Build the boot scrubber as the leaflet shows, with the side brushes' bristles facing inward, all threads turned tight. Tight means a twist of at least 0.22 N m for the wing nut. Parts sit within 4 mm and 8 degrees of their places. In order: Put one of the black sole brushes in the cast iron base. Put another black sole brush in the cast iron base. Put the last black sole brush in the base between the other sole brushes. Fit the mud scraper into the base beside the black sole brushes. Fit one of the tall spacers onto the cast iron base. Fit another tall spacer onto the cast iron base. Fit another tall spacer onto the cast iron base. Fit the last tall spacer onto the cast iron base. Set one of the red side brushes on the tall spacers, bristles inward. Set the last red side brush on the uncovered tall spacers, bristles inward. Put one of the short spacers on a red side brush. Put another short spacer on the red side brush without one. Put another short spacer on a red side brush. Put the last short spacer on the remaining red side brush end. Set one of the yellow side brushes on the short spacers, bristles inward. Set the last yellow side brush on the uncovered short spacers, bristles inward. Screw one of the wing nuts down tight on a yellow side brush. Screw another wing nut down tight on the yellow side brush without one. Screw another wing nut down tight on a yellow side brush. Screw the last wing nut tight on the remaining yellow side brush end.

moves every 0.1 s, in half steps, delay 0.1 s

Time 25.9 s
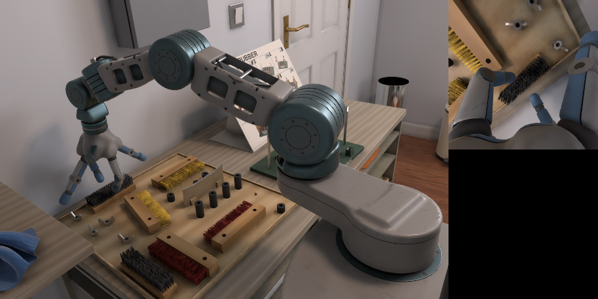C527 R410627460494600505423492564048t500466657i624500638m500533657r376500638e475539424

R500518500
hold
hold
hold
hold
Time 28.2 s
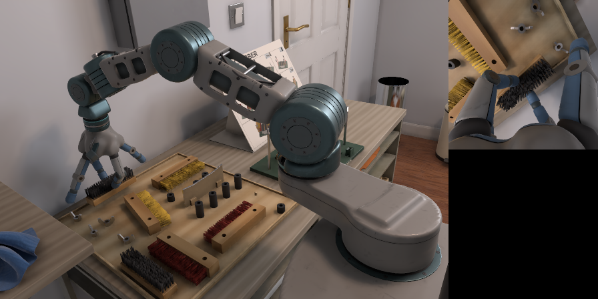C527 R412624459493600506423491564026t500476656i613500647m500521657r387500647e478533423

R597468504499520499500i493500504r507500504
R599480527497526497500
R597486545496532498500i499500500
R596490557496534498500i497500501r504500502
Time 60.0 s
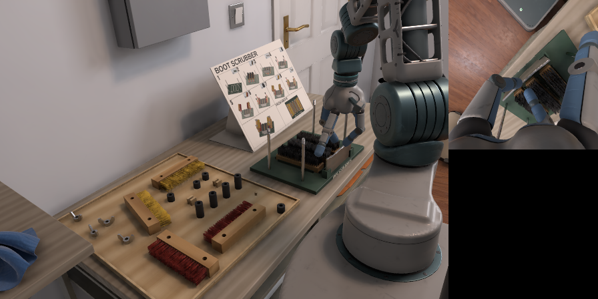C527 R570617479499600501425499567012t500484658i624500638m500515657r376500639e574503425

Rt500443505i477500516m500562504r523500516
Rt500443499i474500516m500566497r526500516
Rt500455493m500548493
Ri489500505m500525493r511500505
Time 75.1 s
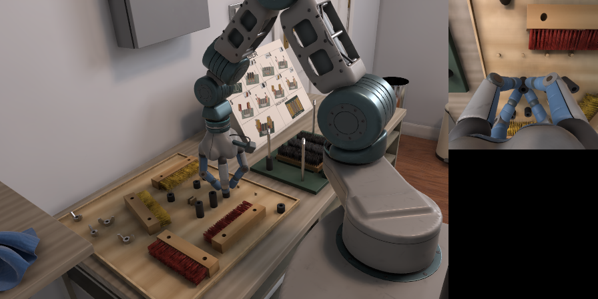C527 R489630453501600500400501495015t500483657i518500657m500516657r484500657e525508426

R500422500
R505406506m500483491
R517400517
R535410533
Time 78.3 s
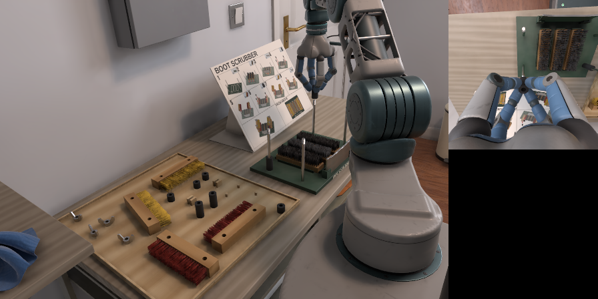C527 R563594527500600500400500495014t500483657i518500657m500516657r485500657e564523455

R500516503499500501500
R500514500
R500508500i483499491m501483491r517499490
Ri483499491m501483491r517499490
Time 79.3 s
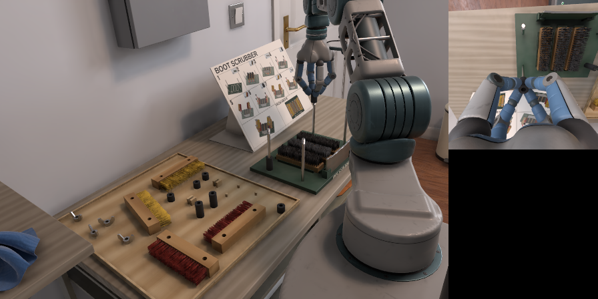C527 R563598528499600500400499495014t500483657i518500657m500516657r485500657e565524456

R501572499t500510495i483499491m502483491r517499491
R500586500i483499491m502483491r517499491
R497586500i483499491m502483491r517499491
R499578499i483499491m502483491r517499491
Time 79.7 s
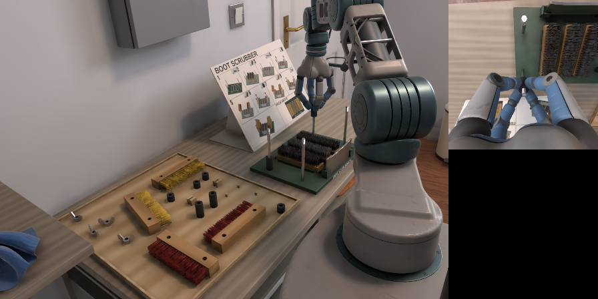C527 R563612528499600499400499495014t500483657i518500657m500516657r485500657e566528459

R501566499i483499491m502483491r517499491
R500548500i483499491m502483491r517499491
R500530500i483499491m502483491r517499491
R500516500i483499491m502483491r517499491
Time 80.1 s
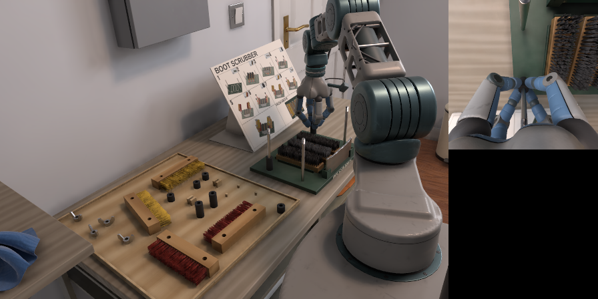C527 R563627527499600499400499495014t500483657i518500657m500516657r485500657e566533462

R500508500i483499491m502483491r517499491
Ri483499491m502483491r517499491
Ri483499491m502483491r517499491
Ri483499491m502483491r517499491
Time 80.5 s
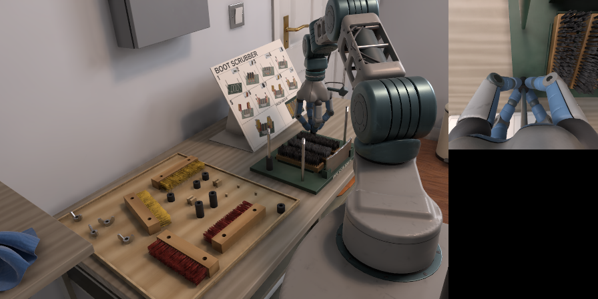C527 R563629528499600500400499495016t500482657i519500657m500517657r484500657e566534462

Rt500508496i487499493m502487493r513499493
Rt500503499i495500498m501496498r504500498
Rt500499500i501500500m500501500r499500500
Rt500497500i503500500m500503500r497500500
Rt500495500i505500500m500505500r495500500
Rt500492500i507500500m500509500r490500500
Rt500495500m500507500r492500500
Ri502500500m500504500r495500500
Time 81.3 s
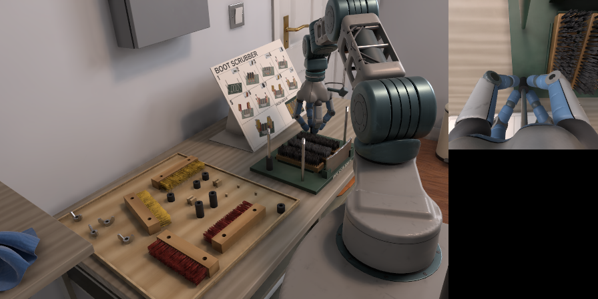C527 R563629528499600500400499495025t500477657i523500657m500522657r479500657e566534462

R500496500
R500482500
R500462500t500500501
R500434500i500500501
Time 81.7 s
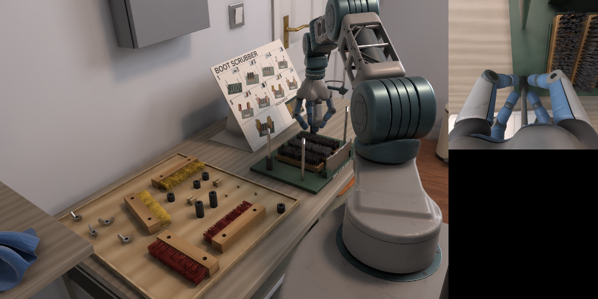C527 R563627528499600499400499495032t500475657i525500657m500525657r474500657e566533462

R500412500
R499398499
R493396493
R475408474
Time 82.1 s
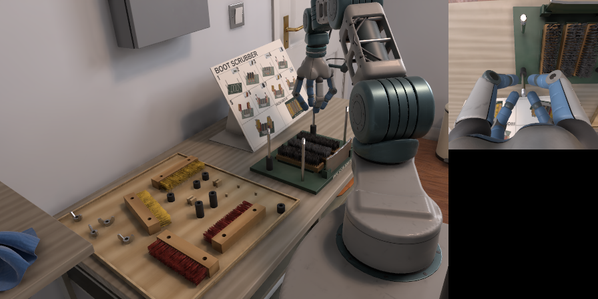C527 R563608527499600500400499495032t500475658i526500658m500525657r474500657e565527458

R456426456
R437456438e482452449
R428484428
R424502423
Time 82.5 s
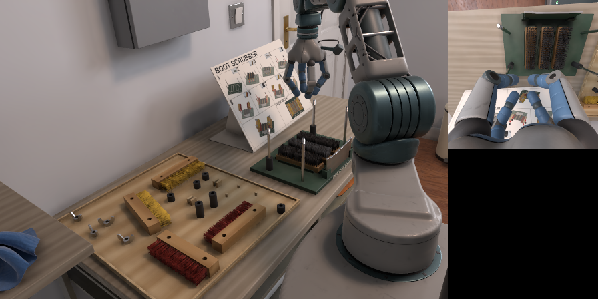C527 R552595517499600500400499495032t500475658i526500658m500525657r474500657e562517449

R424508423
R424510423
R424508423
R422508422
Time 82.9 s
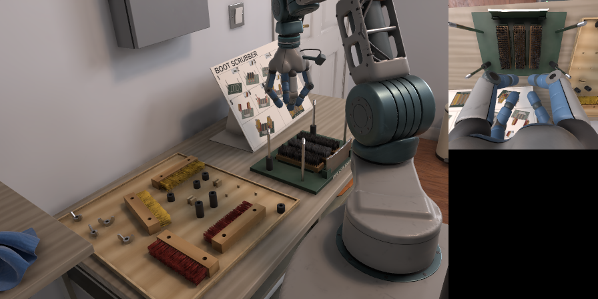C527 R537596501499600500400499495032t500475658i526500658m500525657r474500657e557508437

R424508423
R424508423
R424508423
R424508423
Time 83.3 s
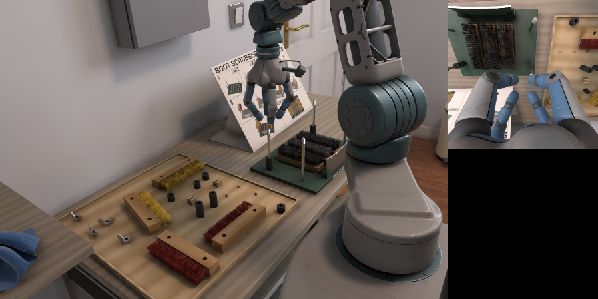C527 R520598485499600500400499495032t500475658i526500658m500525657r474500657e552504427

R425508425
R425508425499500499500e479494476
R422508425
R424508423
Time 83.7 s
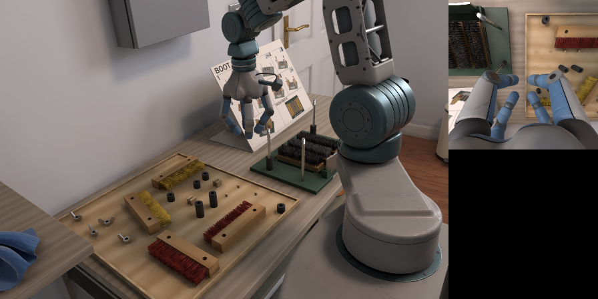C527 R504600468500600500400500495032t500475658i526500658m500525657r474500657e547502420

R424510423
R425514425
R431524428500498500500
R441546440
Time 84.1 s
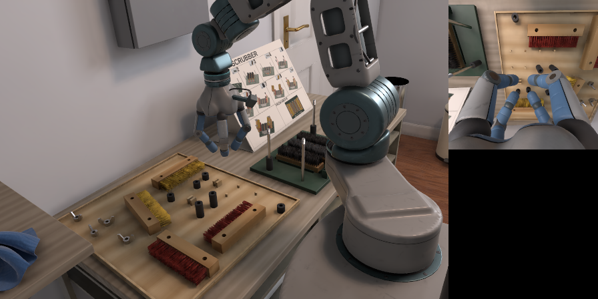C527 R490602454500600500400500495032t500475658i526500658m500525657r474500657e540501416

R456566456
R476572476
R489568488
R497552497
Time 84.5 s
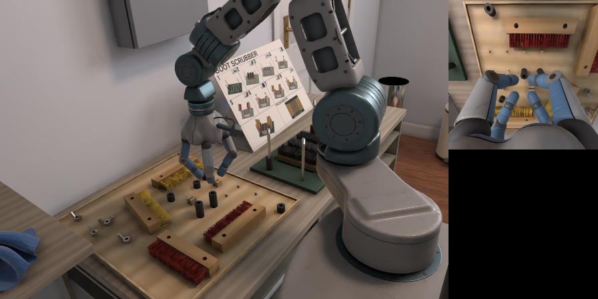C527 R480616444501600500400501495032t500475658i526500658m500525657r474500657e529503417

R500534500
R501516501
hold
hold
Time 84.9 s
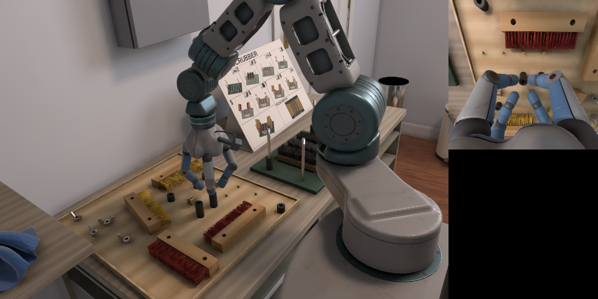C527 R480622444500600500400500495032t500475658i526500658m500525657r474500657e524506419

hold
R500516500
R500532497
R499538499
R500530500
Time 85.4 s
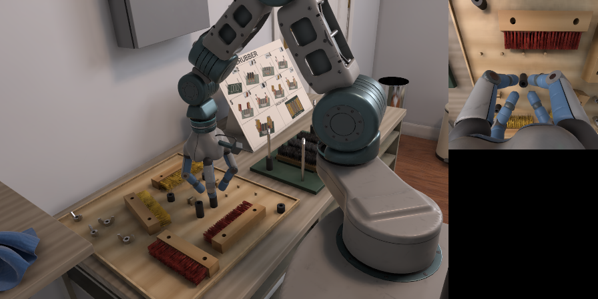C527 R480626444500600500400500495032t500475658i526500658m500525657r474500657e522507420

R500516500
hold
R501500499
hold
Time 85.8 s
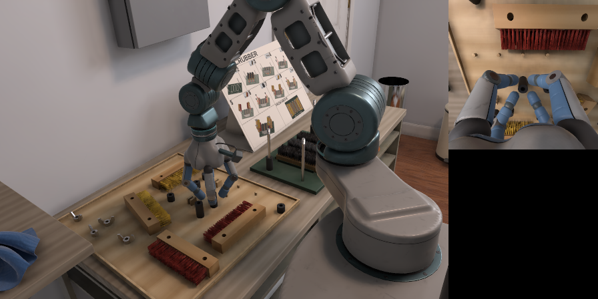C527 R480630444500600500400500495032t500475658i526500658m500525657r474500657e519508422

hold
Rt500506500i494500500m500495500r505500500
hold
Rt500506500i494500500m500495500r505500500
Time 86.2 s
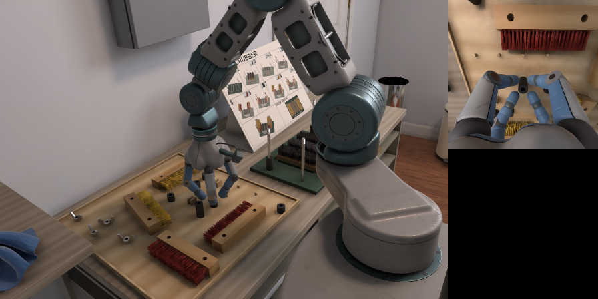C527 R480630444500600500400500495030t500476658i525500658m500525657r475500657e520508422

Rt500506500i494500500m500495500r505500500
Rt500506500i494500500m500495500r505500500
Rt500506500i494500500m500495500r505500500
Rt500502499i498500499m500499500r501500500
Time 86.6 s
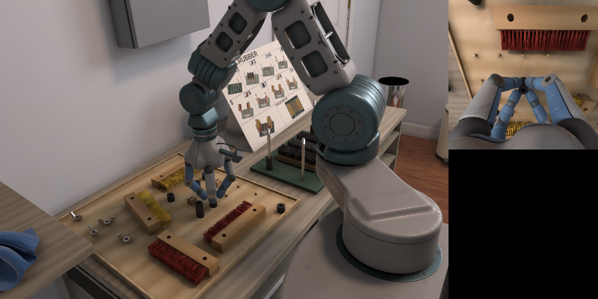C527 R480630444500600500400500495017t500483659i518500659m500519658r481500658e520508422

Rt500506496i491500495m500492496r507500496
Rt500511494i484500491m500485492r514500492
Rt500514493i480500489m500480489r519500490
R500490500t500513493
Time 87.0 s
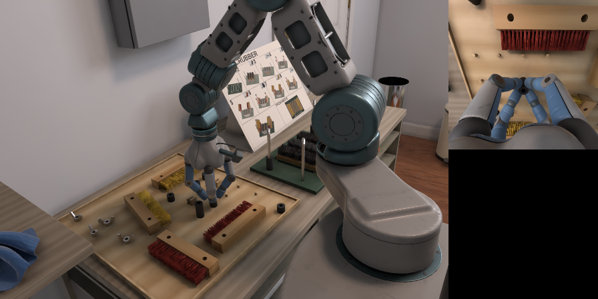C527 R480630444500600500400500495015t500484658i516500658m500519658r482500657e520508422

R500474500r517500491
R505450503
R518426505
R540420512
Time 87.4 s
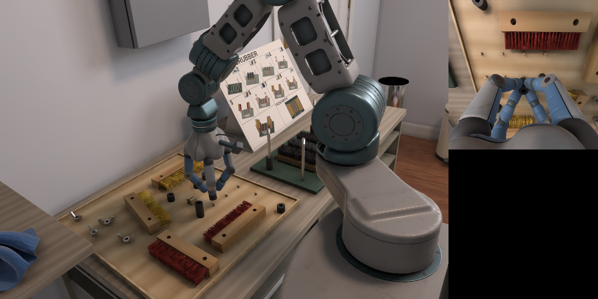C527 R481624444500600500400500495014t500485657i516500658m500518658r483500657e523506420

R567430521
R586444528
R596456530
R599462530
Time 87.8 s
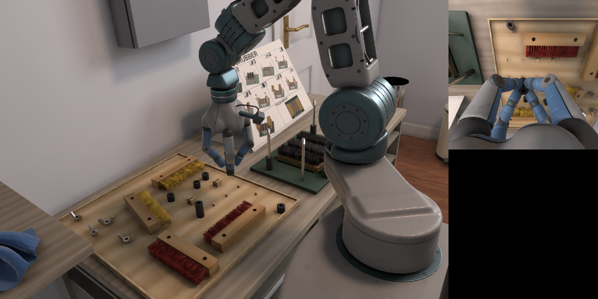C527 R496608449500600500400500495014t500485657i516500658m500518658r483500657e540501415

R599464530
R599464530e575496479
R599464530500502500500
R599464530
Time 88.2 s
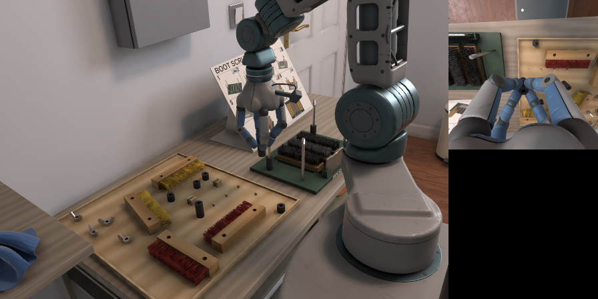C527 R517600455500600500400500495014t500485657i516500658m500518658r483500657e557499410

R596464530t500511494i482501490r517501491
R588468526
R577472523
R553486517
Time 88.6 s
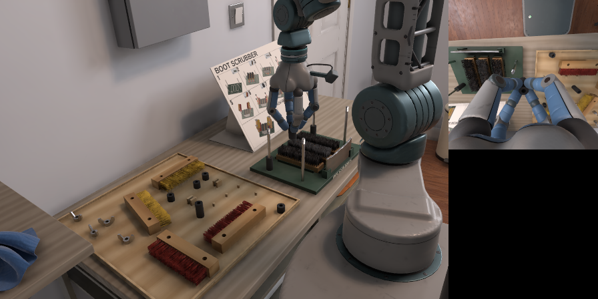C527 R534594460499600500400499495014t500485657i516500658m500518658r483500657e569499404

R524508508
R504518502
R499512499
Rt500511495i482501490m500480489r517501491
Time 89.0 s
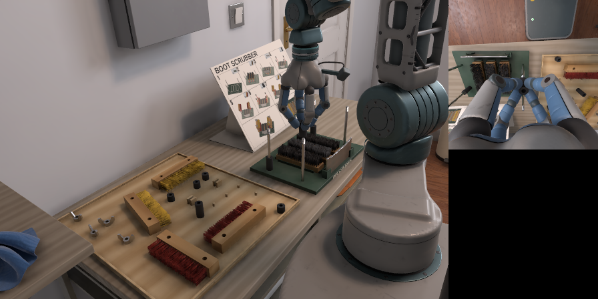C527 R541594462500600500400500495014t500485657i516500658m500518658r483500657e571499404

Ri482501490r517501491
Ri482501490r517501491
R500500500i482501490r517501491
R503502500500500503500i482501490r517501491
R503504500500500506500i482502490r517502491
